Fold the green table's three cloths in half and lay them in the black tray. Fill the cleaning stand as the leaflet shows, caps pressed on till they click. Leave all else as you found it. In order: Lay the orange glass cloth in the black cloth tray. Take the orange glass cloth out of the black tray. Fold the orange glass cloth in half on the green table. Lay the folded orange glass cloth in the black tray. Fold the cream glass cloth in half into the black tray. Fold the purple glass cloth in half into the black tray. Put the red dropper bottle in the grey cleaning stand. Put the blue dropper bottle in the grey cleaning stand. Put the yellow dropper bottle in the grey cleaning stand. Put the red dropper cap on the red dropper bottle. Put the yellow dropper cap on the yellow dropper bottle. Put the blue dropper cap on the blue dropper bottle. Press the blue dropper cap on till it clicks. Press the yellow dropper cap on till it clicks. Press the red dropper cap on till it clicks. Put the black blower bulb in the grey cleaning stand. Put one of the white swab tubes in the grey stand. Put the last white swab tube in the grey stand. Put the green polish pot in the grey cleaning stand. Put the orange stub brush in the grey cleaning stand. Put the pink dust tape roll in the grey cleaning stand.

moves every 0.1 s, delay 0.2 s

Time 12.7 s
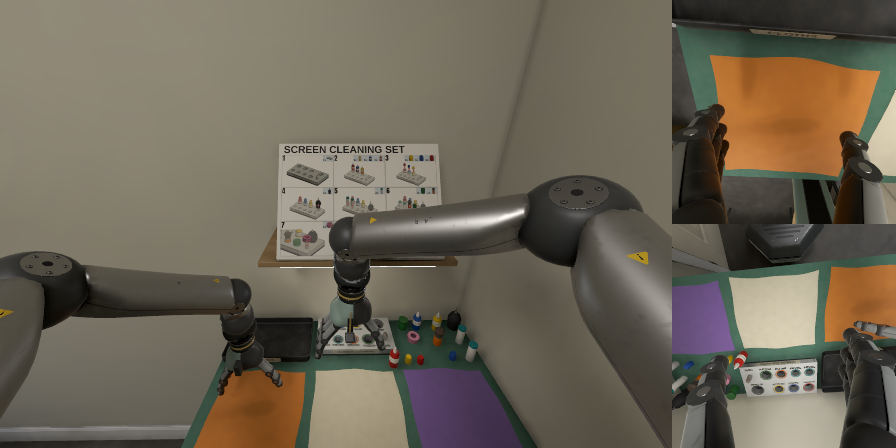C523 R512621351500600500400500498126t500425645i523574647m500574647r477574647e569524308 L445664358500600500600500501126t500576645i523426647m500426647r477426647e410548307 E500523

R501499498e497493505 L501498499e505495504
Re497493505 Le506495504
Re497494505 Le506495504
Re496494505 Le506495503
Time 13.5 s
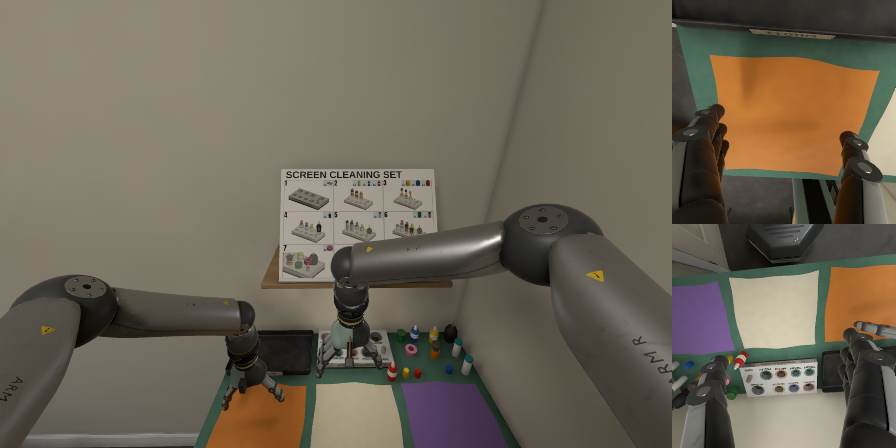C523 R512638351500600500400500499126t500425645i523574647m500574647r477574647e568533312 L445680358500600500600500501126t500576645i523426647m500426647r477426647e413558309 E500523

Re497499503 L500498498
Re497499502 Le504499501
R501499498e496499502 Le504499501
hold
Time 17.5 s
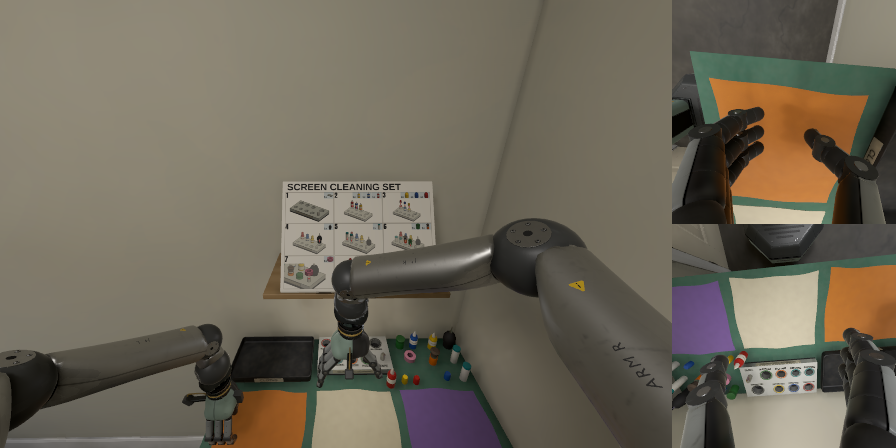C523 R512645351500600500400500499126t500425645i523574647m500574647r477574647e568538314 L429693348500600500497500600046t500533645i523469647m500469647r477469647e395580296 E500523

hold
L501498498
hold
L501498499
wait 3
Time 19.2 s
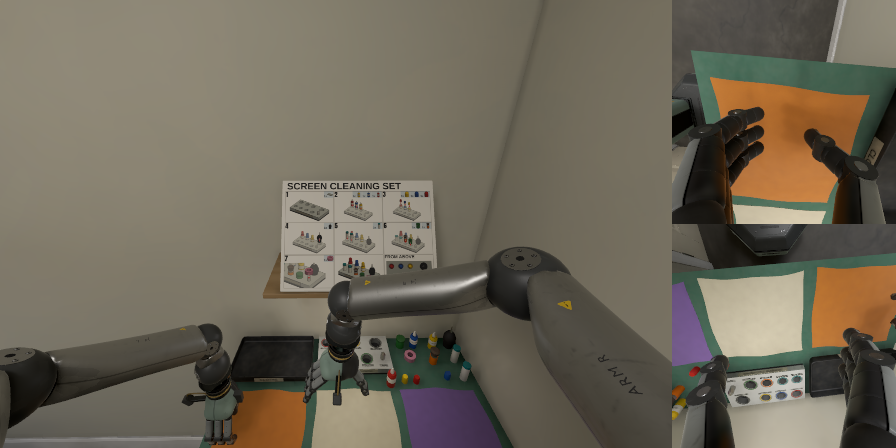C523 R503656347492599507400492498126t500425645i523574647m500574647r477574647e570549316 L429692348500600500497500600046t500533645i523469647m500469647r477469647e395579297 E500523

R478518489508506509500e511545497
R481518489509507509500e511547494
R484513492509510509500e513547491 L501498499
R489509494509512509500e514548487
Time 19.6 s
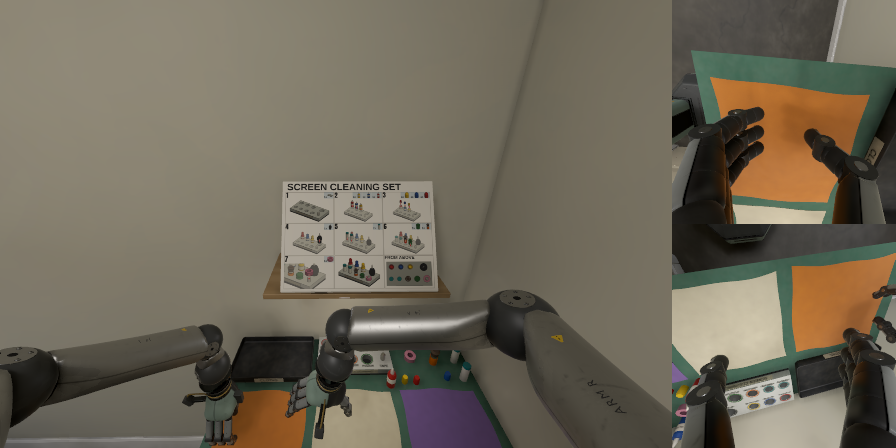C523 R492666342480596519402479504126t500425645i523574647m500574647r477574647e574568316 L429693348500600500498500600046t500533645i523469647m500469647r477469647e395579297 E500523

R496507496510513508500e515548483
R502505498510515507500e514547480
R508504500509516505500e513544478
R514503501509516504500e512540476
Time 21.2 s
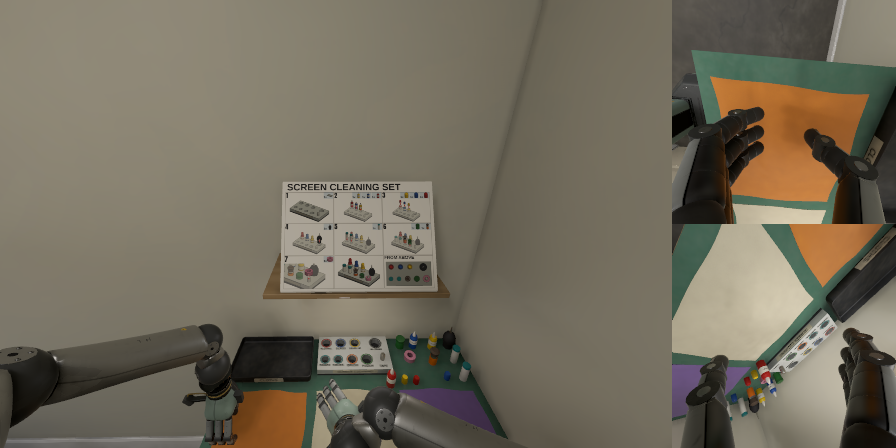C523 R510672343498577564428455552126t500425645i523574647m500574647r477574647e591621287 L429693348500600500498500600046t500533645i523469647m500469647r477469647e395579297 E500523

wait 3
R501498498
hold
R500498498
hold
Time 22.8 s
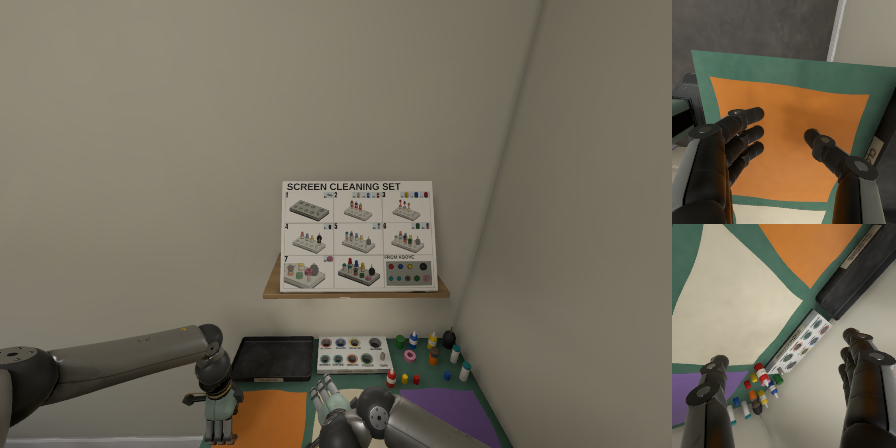C523 R504668344498577564435450558126t500425645i523574647m500574647r477574647e585628282 L429693348500600500498500600046t500533645i523469647m500469647r477469647e395579297 E500523

R502501498488518508500e467521470
R511512492484519507500
R518521483481520506500e467517465
R520527475478518505500e471513466
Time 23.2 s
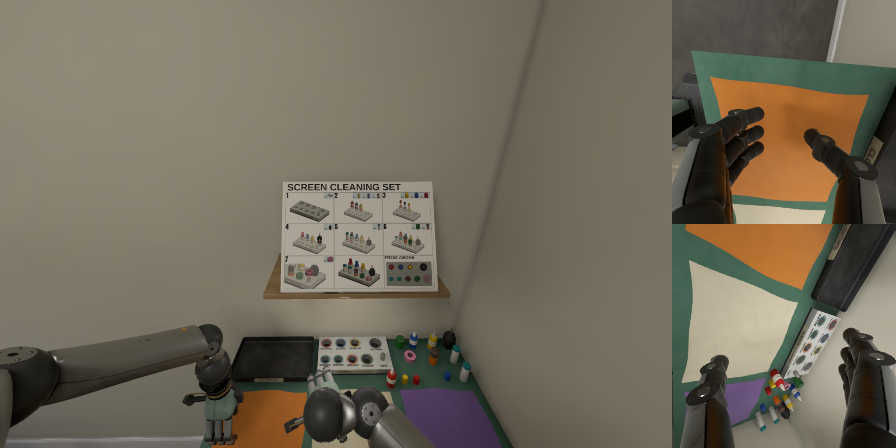C523 R500666346502585553459453578126t500425645i523574647m500574647r477574647e570638269 L429693348500600500498500600046t500533645i523469647m500469647r477469647e395579297 E500523

R519529470478515505500e473509468
R516528467479513505500e476505471
R513524469482510504500e481503477
R509517476487507503500e487501485
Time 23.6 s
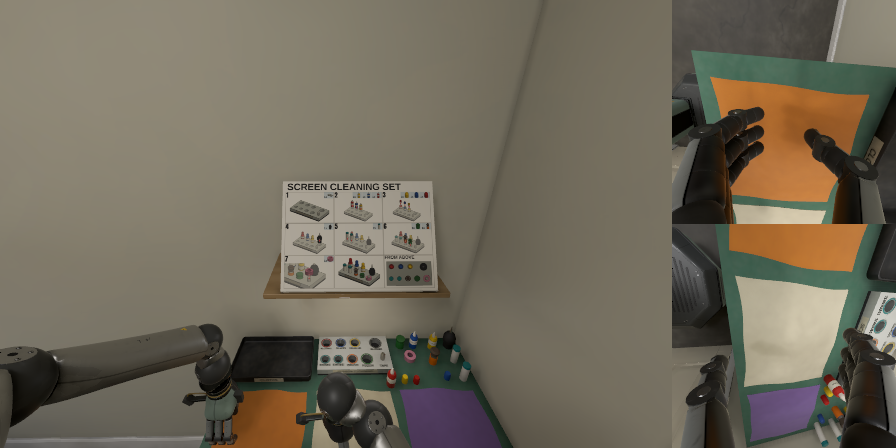C523 R508678335504598521486480597126t500425645i523574647m500574647r477574647e556644253 L429693348500600500498500600046t500533645i523469647m500469647r477469647e395579297 E500523

R505509485493504502500
R502503494
hold
hold
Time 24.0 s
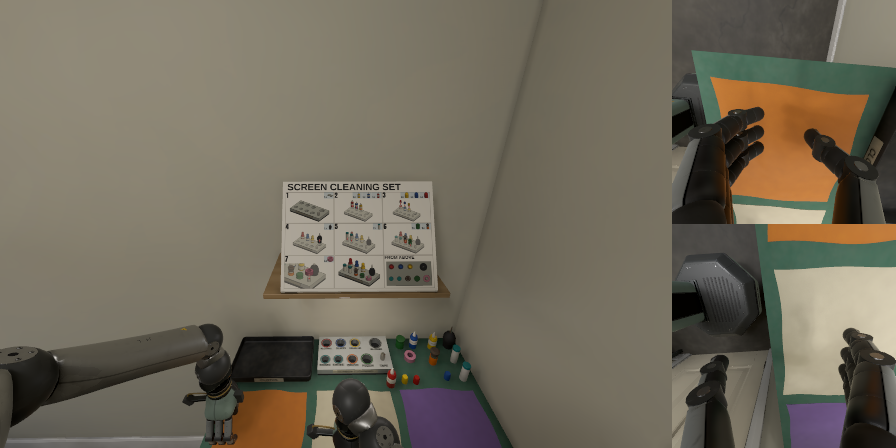C523 R512686325500600500497500600126t500425645i523574647m500574647r477574647e550645244 L429693348500600500498500600046t500533645i523469647m500469647r477469647e395579297 E500523

hold
hold
Re503500503
hold
Re506500504
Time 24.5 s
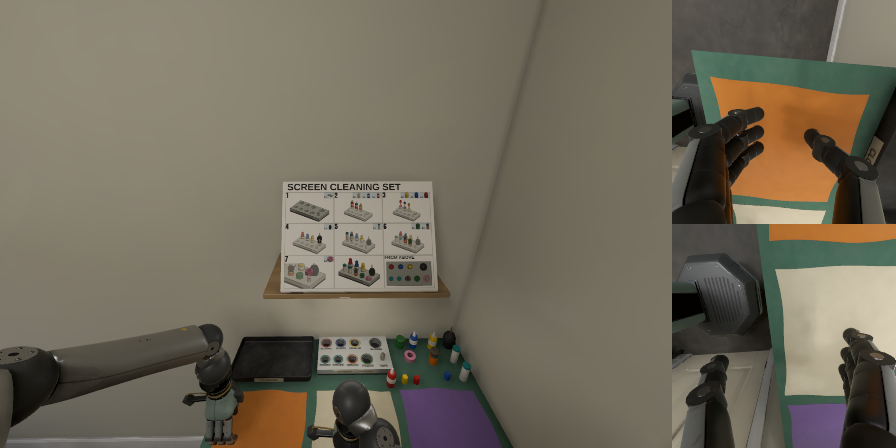C523 R512686324500600500498500600126t500425645i523574647m500574647r477574647e550645244 L429693348500600500498500600046t500533645i523469647m500469647r477469647e395579297 E500523

R501499499
hold
hold
hold
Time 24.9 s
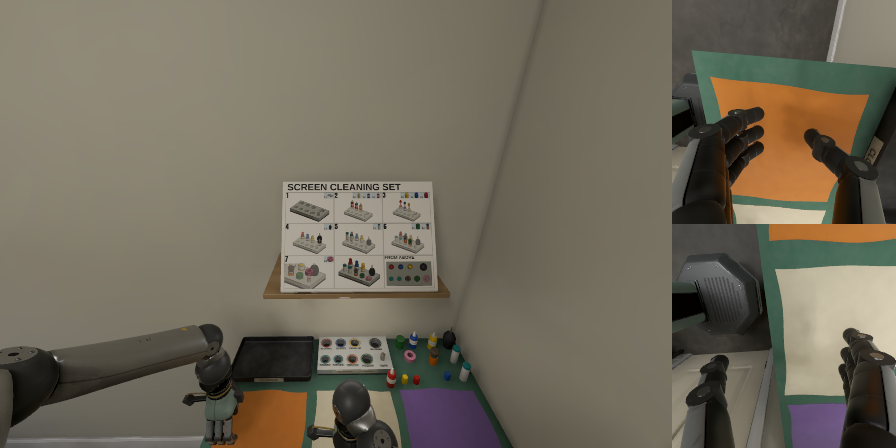C523 R512686325500600500498500600126t500425645i523574647m500574647r477574647e553646245 L429693348500600500498500600046t500533645i523469647m500469647r477469647e395579297 E500523

L502499498 B500501500
L503499498 B501502500
L504499497 B502503500
L505499497 B503504500
L506499496 B503505501
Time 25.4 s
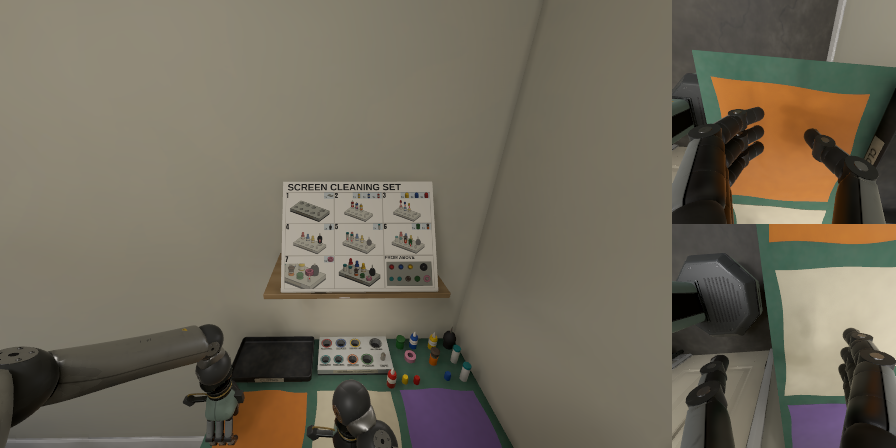C523 R512686325500600500498500600126t500425645i523574647m500574647r477574647e553646245 L430693348500600500498500600046t500533645i523469647m500469647r477469647e395579298 E500523

L507499496 B504506501
L508499495 B504507500
L510498494 B505508500
L510499493 B505509501
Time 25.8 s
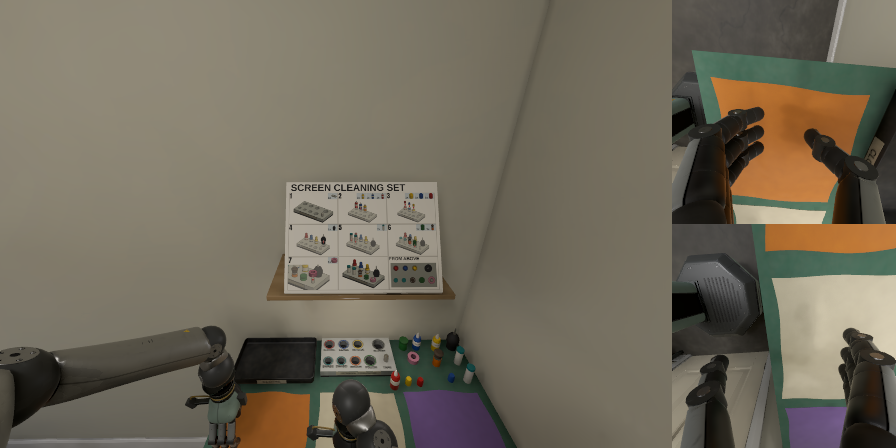C523 R512686325500600500498500600126t500425645i523574647m500574647r477574647e553646245 L432693347500600500498500600046t500533645i523469647m500469647r477469647e396579297 E500523

L511499494 B506510501
L512499493 B506510500
L513499492 B507511500
L513499492 B507512501
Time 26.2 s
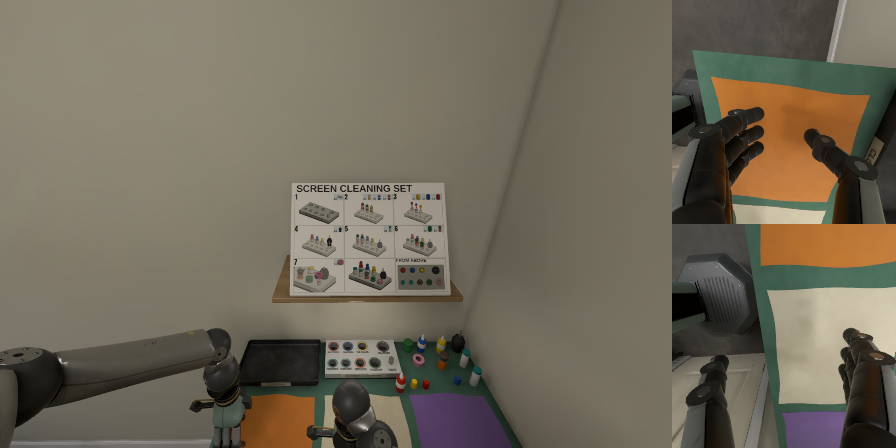C523 R512686325500600500498500600126t500425645i523574647m500574647r477574647e553646245 L437693344500600500498500600046t500533645i523469647m500469647r477469647e397580298 E500523

L513499492 B507512501
L514499491 B508513501
L515499491 B508513501
L515499491 B508513501
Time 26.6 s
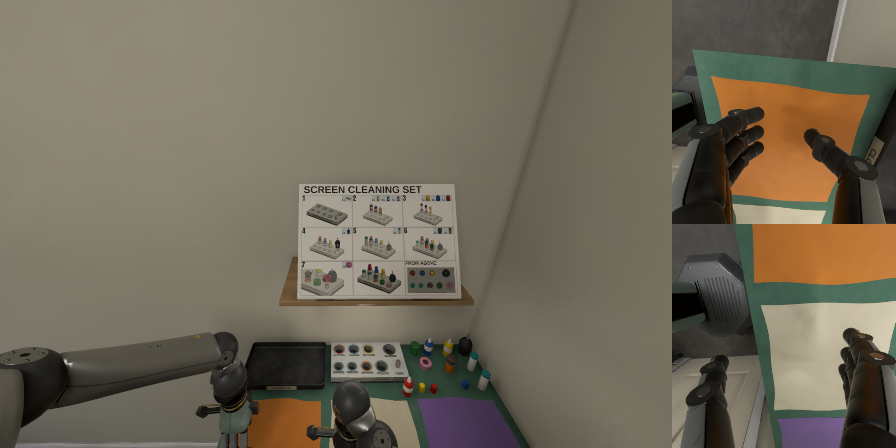C523 R512686325500600500498500600126t500425645i523574647m500574647r477574647e553646244 L442693341500600500498500600046t500533645i523469647m500469647r477469647e398580298 E500523

L515499491 B508514501
L516498491500501500500 B509514501
L516499491 B509514500
L515499491 B509514501
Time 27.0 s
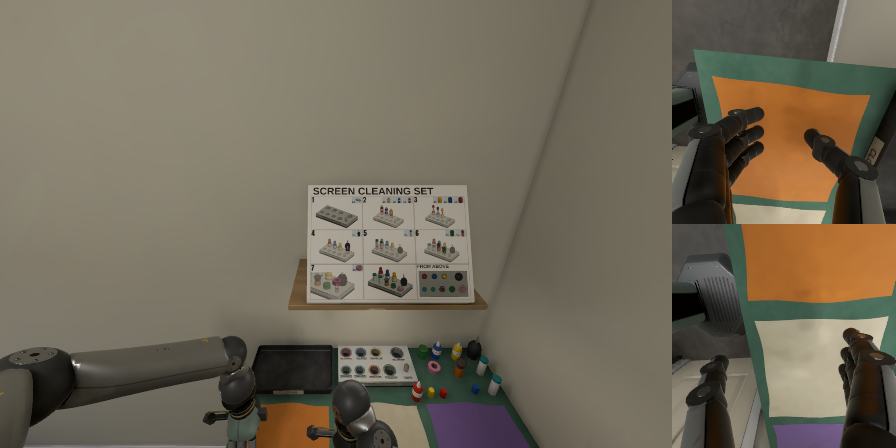C523 R512686325500600500498500600126t500425645i523574647m500574647r477574647e553646244 L449693338500600500498500600046t500533645i523469647m500469647r477469647e399581299 E500523

L516499491 B509515501
L515499491 B508514501
L516499490 B508514501
L515499490 B508514501
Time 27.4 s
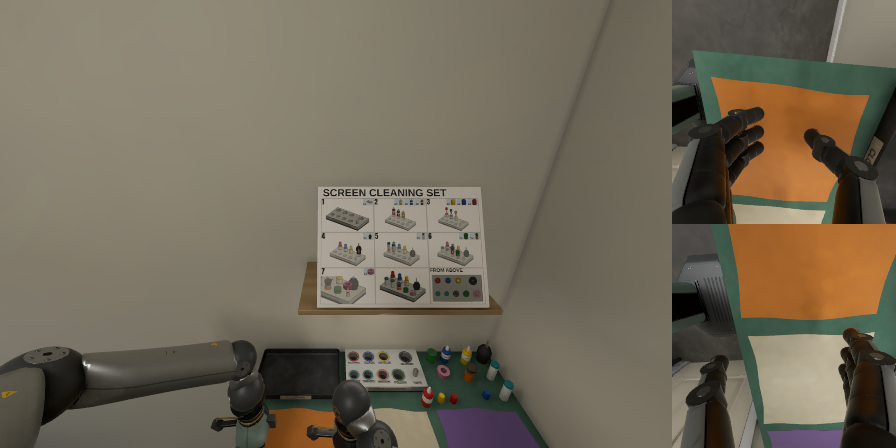C523 R512686325500600500498500600126t500425645i523574647m500574647r477574647e553646244 L455693334500600500498500600046t500533645i523469647m500469647r477469647e402583300 E500523

L515499491 B508514500
L514499492 B508512500
L513499491 B508512501
L513499492 B507512501
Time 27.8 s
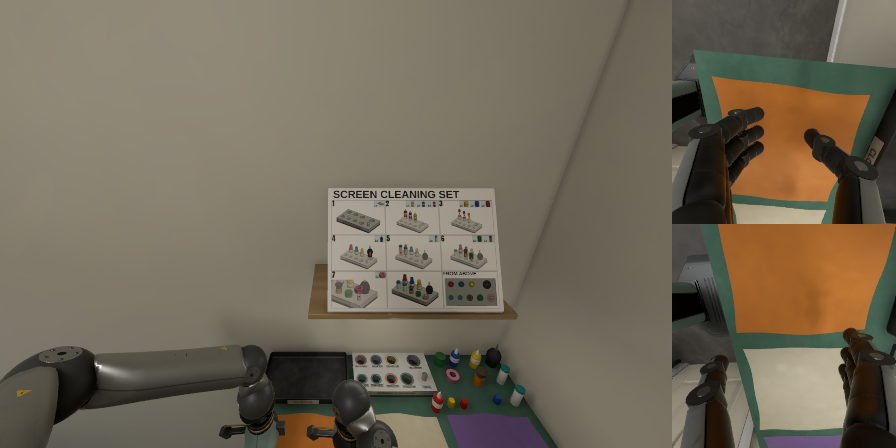C523 R512686325500600500498500600126t500425645i523574647m500574647r477574647e553646244 L462693331500600500498500600046t500533645i523469647m500469647r477469647e405584302 E500523

L513499493 B507511501
L512499493 B506510501
L511499493 B506510500
L510499494 B505509500
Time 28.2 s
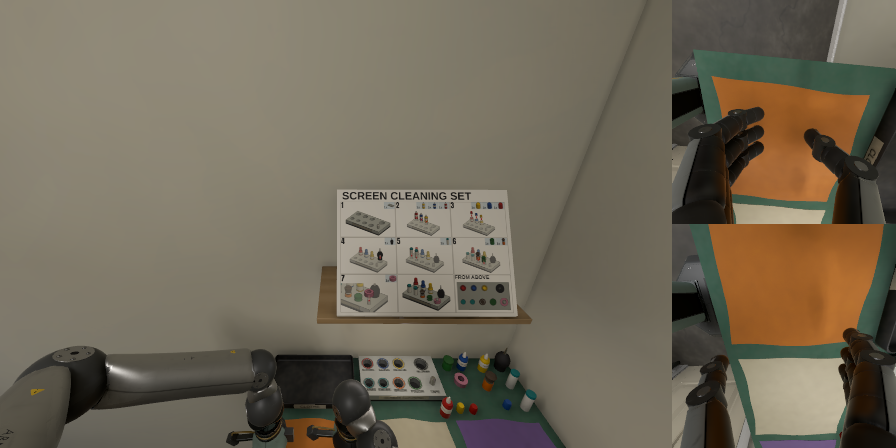C523 R512686325500600500498500600126t500425645i523574647m500574647r477574647e553646244 L467693328500600500498500600046t500533645i523469647m500469647r477469647e408585303 E500523

L509499495 B505508501
L508499495 B504507501
L507499495500501500500 B504506500
L506499495 B503505500
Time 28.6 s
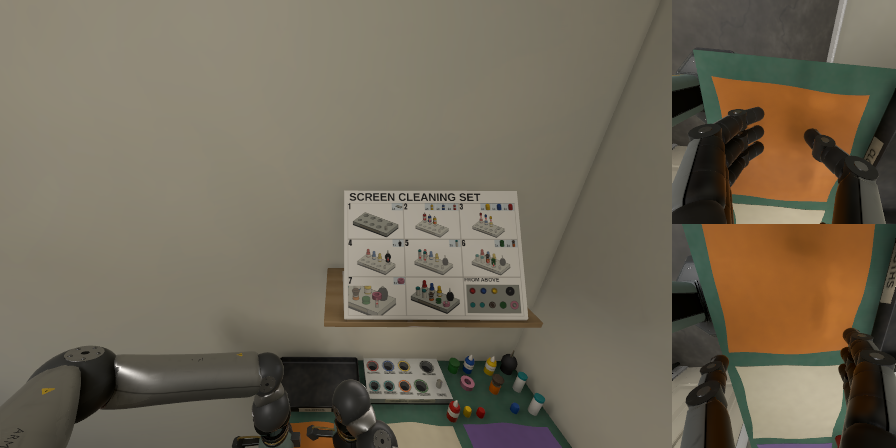C523 R512686325500600500498500600126t500425645i523574647m500574647r477574647e553646245 L471693325500600500498500600046t500533645i523469647m500469647r477469647e410586304 E500523

L505499496 B502504500
L504499497 B502503500
B502502500
L502499499
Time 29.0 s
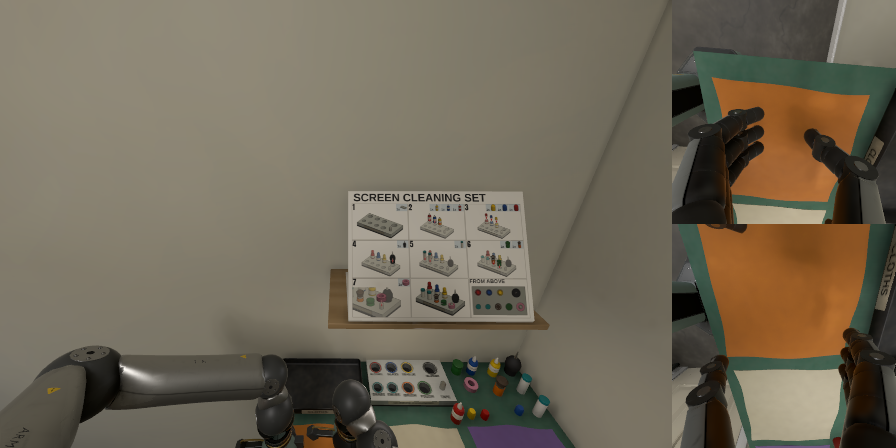C523 R512686324500600500498500600126t500425645i523574647m500574647r477574647e553646245 L473693324500600500499500600046t500533645i523469647m500469647r477469647e411587304 E500523

hold
hold
hold
hold
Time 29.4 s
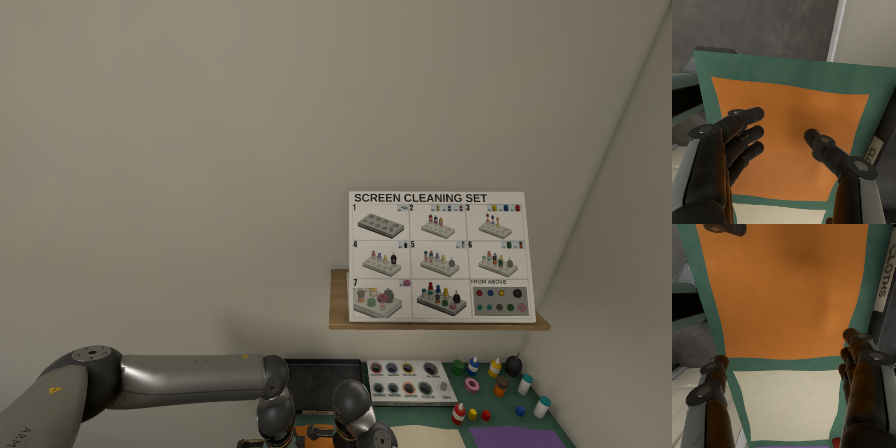C523 R512686324500600500498500600126t500425645i523574647m500574647r477574647e552646245 L473693324500600500499500600046t500533645i523469647m500469647r477469647e411587305 E500523

hold
E500512
E500538
E500570
E500594
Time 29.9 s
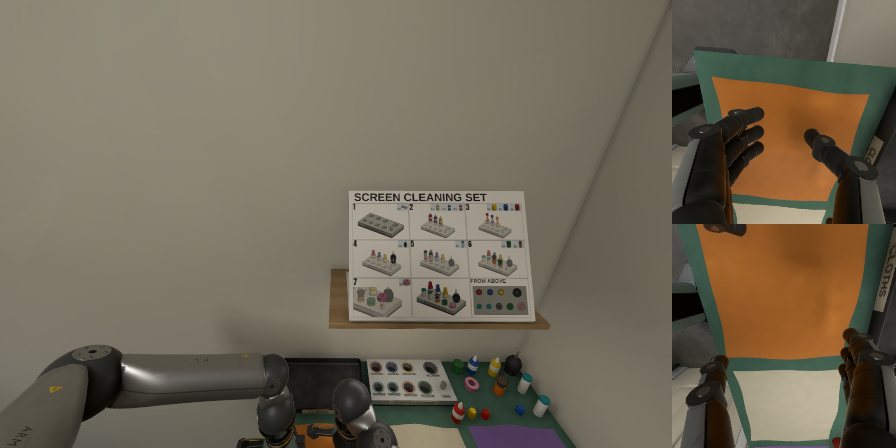C523 R512686325500600500498500600126t500425645i523574647m500574647r477574647e552645245 L473693324500600500499500600046t500533645i523469647m500469647r477469647e411587305 E500524

E500600
E500585
E500554
hold
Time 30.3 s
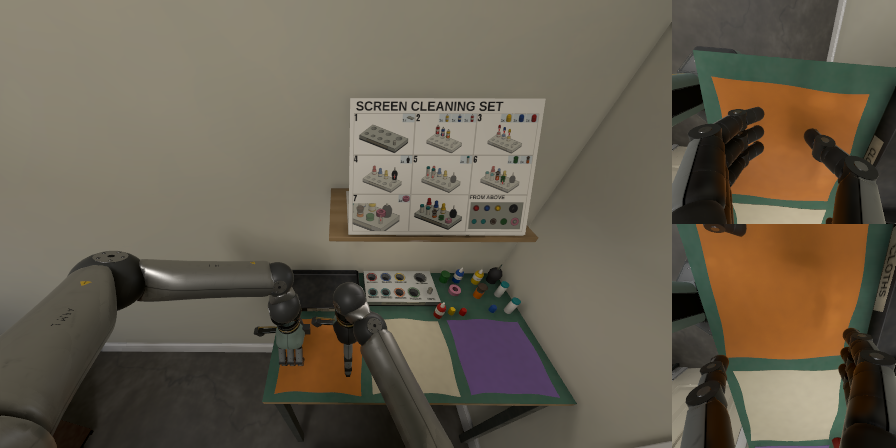C543 R512678328500600500498500600126t500425645i523574647m500574647r477574647e552638248 L473685327500600500499500600046t500533645i523469647m500469647r477469647e411579308 E500544

hold
hold
hold
hold
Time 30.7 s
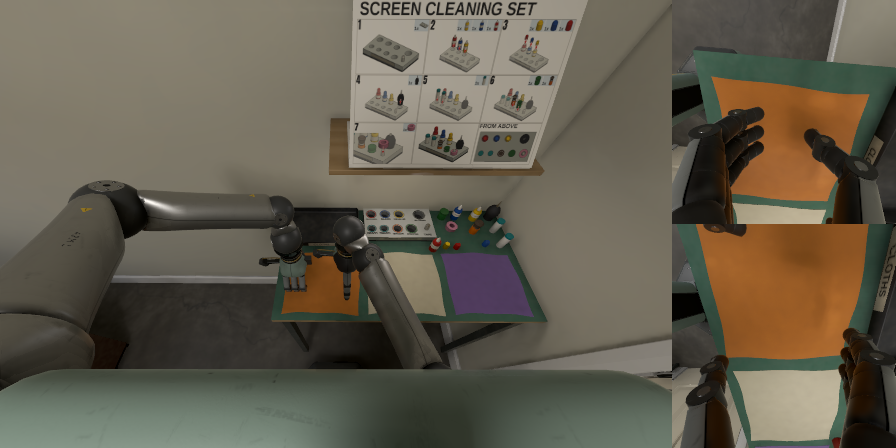C554 R512675330500600500498500600126t500425645i523574647m500574647r477574647e552634250 L474681330500600500500500600046t500533645i523469647m500469647r477469647e411575311 E500554

hold
R501500499t500501500i500499500m500499500r500499500
R501502499t500505500i500495500m500495500r500495500 L500501500
R501504499t500508500i500492500m500492500r500492500 L499502500
R500504498t500510500i500490500m500490500r500490500 L499502500
R500504498t500510500i500490500m500490500r500490500 L499502501
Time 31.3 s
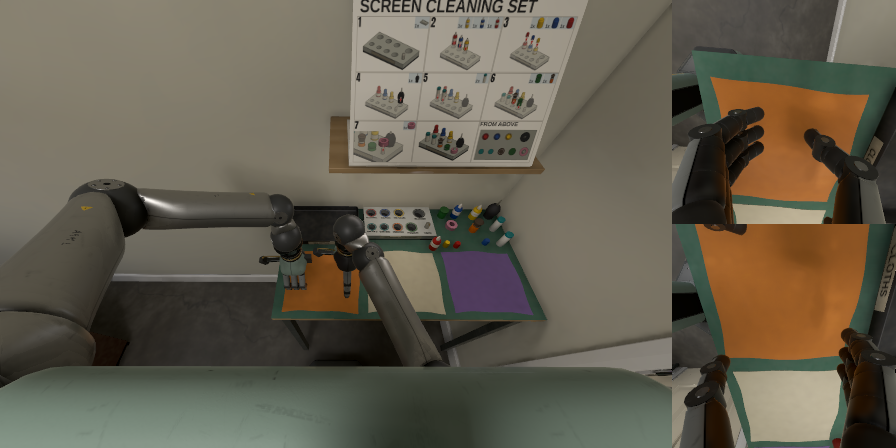C554 R512675330500600500498500600125t500428645i523570647m500570647r477570647e552634250 L473681330500600500500500600046t500533645i523469647m500469647r477469647e411575311 E500554

R501505499500501500500t500508500i500489500m500489500r500489500 L499502500
R501505499t500507499i500489499m500489499r500489499 L499502500
R501504499t500506499i500489499m500489499r500489499 L499502500
R501504499t500506500i500490500m500490500r500490500 L499502500
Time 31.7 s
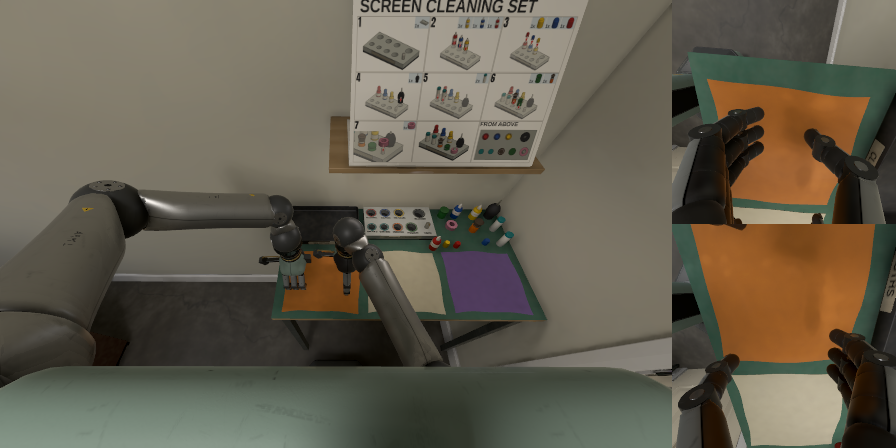C554 R512678330500600500499500600101t500439646i523557647m500557647r477557647e553634250 L473683330500600500500500600046t500533645i523469647m500469647r477469647e411576310 E500554

R501505499t500507499i500489500m500489500r500489500 L499502500
R501505499t500508499i500489500m500489500r500489500 L500502500
R501505499t500510500i500488500m500488500r500488500 L500502500
R500505499500501500500t500510500i500488500m500488500r500488500 L500502500
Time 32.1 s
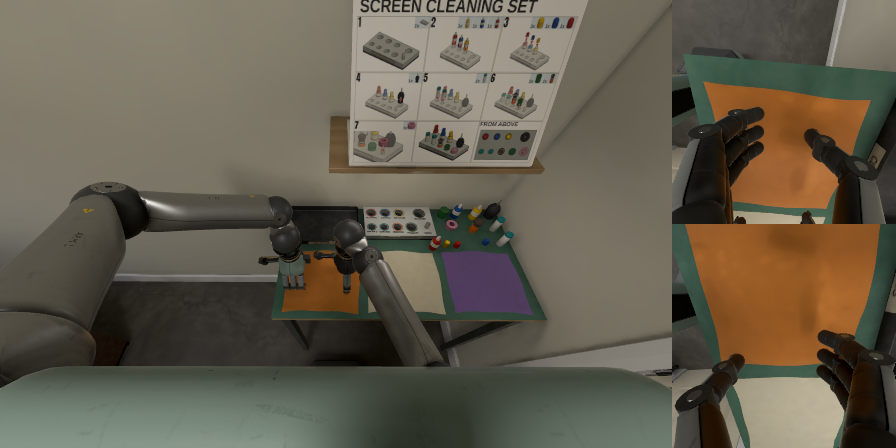C554 R512680330500600500499500600081t500445645i523544646m500544646r477544646e553634250 L472684331500600500500500600046t500533645i523469647m500469647r477469647e411576310 E500554

R500504499t500510500i500495500m500495500r500495500 L500502500
R501504499t500510500i500495500m500495500r500495500 L500503499
R501504499t500510500 L500503499
R501505499t500507500i500500501m500500501r500500501 L501502499
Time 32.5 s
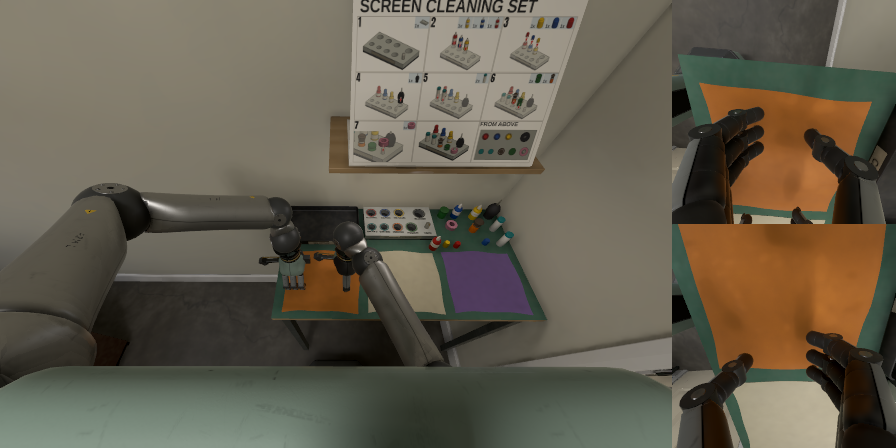C554 R512682330500600500500500600060t500456645i523533646m500533646r477533646e554634250 L472685331500600500500500600046t500533645i523469647m500469647r477469647e412577310 E500554

R500505499t500507499i500495499m500495499r500495499 L501502499
R500504499t500501500i500499500m500499500r500499500 L500503499
R501504499t500503500 L500503499
R501504499t500505500i500498500m500498500r500498500 L501502499
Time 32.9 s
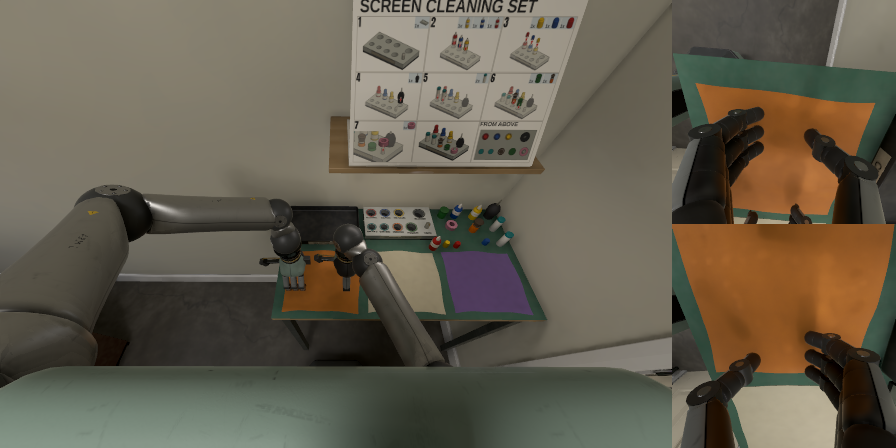C554 R512685330500600500500500600048t500464645i523530646m500530646r477530646e554634250 L472687331500600500500500600046t500533645i523469647m500469647r477469647e412578310 E500554

R500505499t500514498i500494499m500494499r500494499 L501502499
R500505499t500502500i500501500m500501500r500501500 L500502499
R501504499 L500503499
R501504499 L501503499
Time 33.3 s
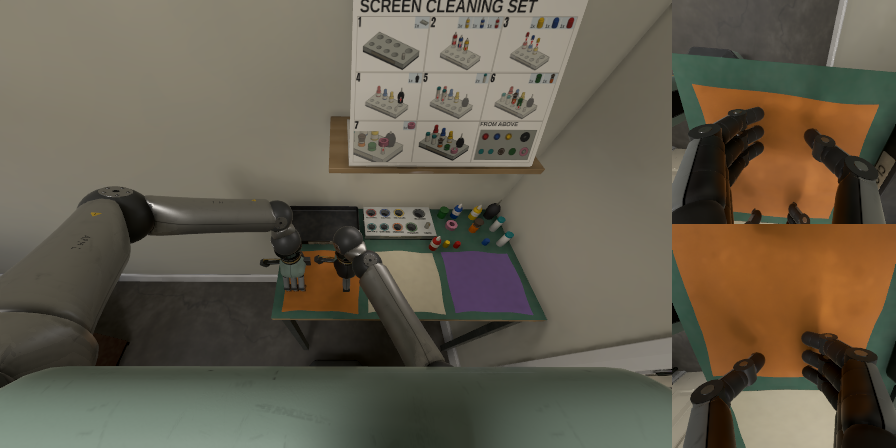C554 R512687330500600500500500600038t500471644i523527646m500527646r477527646e555634250 L472688331500600500500500600046t500533645i523469647m500469647r477469647e412579310 E500554

R500505499 L501502499
R500504499 L501502499
R501503499 L500502499
R501502499 L500501499
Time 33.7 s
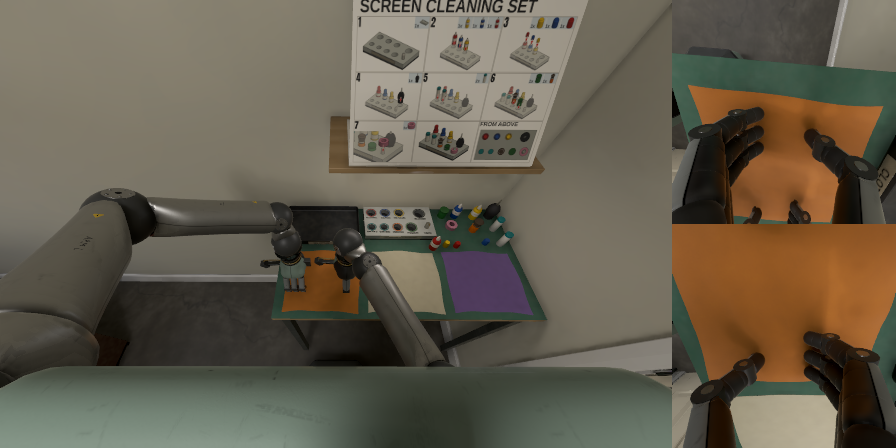C554 R512689330500600500500500600045t500468645i523531646m500531646r477531646e555634250 L472690331500600500500500600046t500533645i523469647m500469647r477469647e413579310 E500554

R500502499 L500501499
L501500499
hold
hold
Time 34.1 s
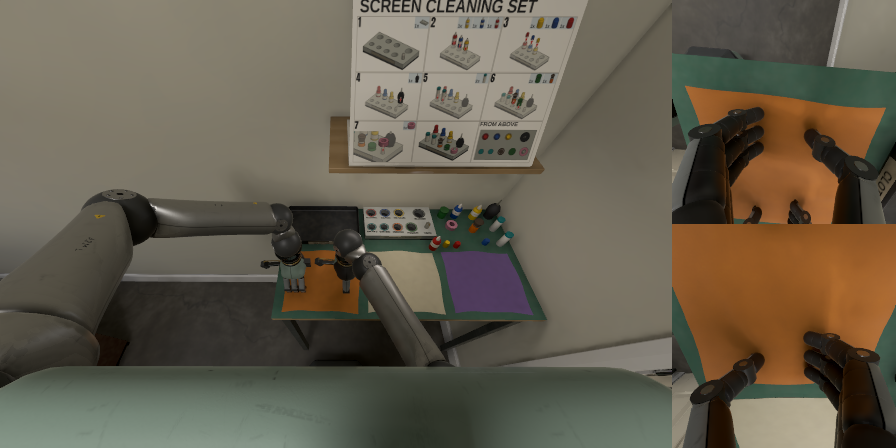C554 R512690330500600500500500600045t500468645i523531646m500531646r477531646e555634250 L472691331500600500500500600046t500533645i523469647m500469647r477469647e413580310 E500554

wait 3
L500500500
hold
hold
R501501499i500501501 L500501500
Rm500501501
R500502499 L500502499
R500503499 L500503499t500501500
hold
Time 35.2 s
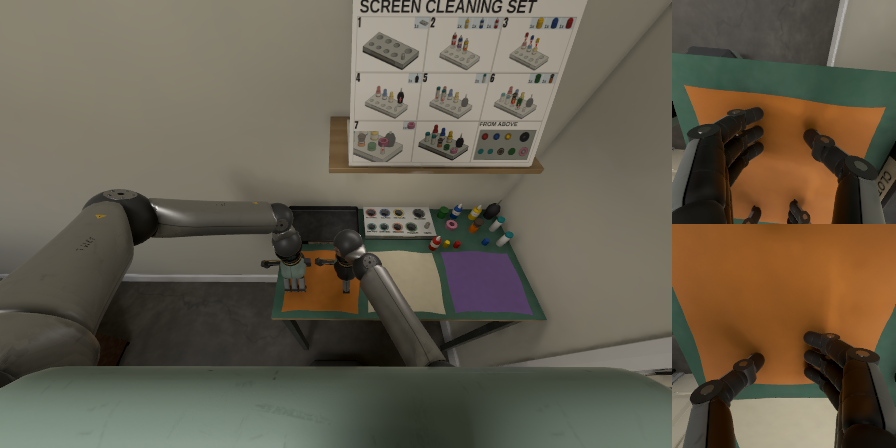C554 R512690330500600501500499600045t500468645i523531647m500531647r477531646e555634250 L472691332500600500500500600046t500532645i523468646m500469647r477469647e413580310 E500554

Li500501500
Lt500502501
Lm500501500
Rt500501500i500499500m500499500r500499500 Lt500500501i500502500m500502500r500502500
Rt500505500i500495500m500495500r500495500 Lt500496500i500505500m500505500r500505500
Lt500495500
Rm500495500r500495500 Lm500505500r500505500
Rt500505500i500495500m500495500r500495500 Lt500498500i500505500m500505500r500505500
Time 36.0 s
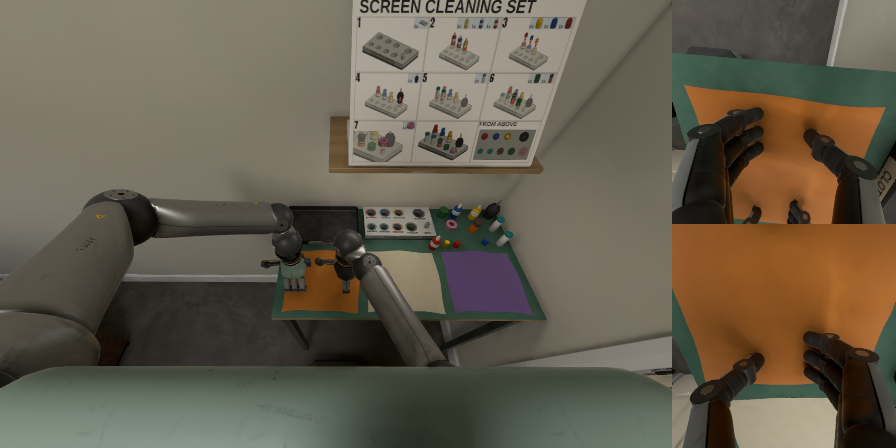C554 R512690331500600501500499600044t500468645i523530647m500530647r477530646e556634251 L472691332500600500500500600045t500532645i523469646m500469647r477470647e413580310 E500554

Rt500505500i500495500m500495500r500495500 Lt500501500m500505500r500505500
Ri500495500m500494500r500495500 Li500505500r500505500
Rt500505500i500494500r500495500 Li500505500m500506500r500505500
Rt500505500m500499499r500495500 Li500505500r500505500
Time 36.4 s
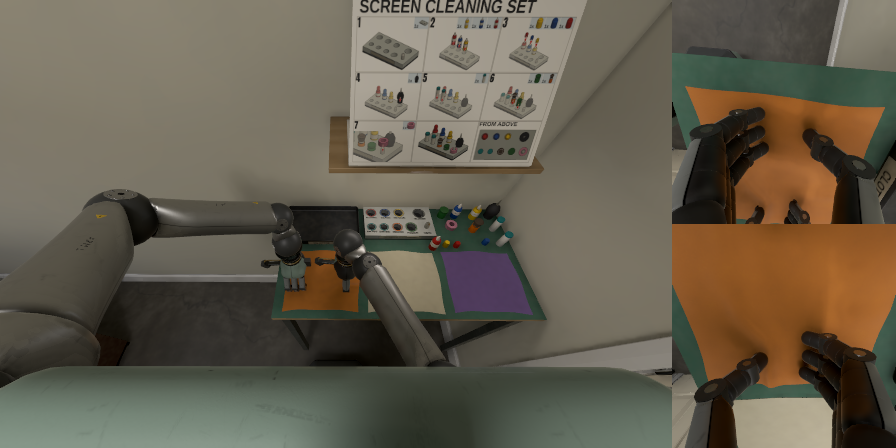C554 R512690331500600501500499600038t500473645i523528647m500528647r477523646e555634251 L472691332500600500499500600043t500531645i523470647m500471647r477476647e413580310 E500554

Rt500505500i500494499r500495500 Li500506500m500506500r500505500
Rt500505500i500498499r500495500 Lm500501500r500505500
Rt500505500r500495500 Li500502500r500505500
Rt500505500i500499499r500495500 Lr500505500
